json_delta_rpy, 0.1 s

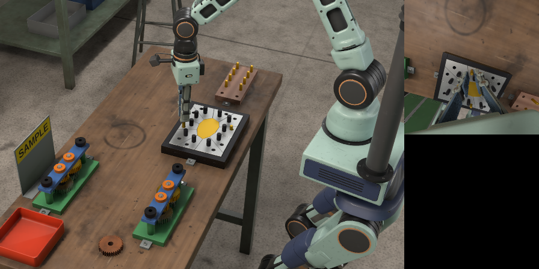R 469 131 80, 0 1 -100, 68 -73 -1, 17. Base. Camera -248 1374 1126, 37 -70 -62, -87 -49 3

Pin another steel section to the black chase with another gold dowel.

{"arm": {"position": {"x": -0.3, "y": -0.1, "z": 2.7}}}
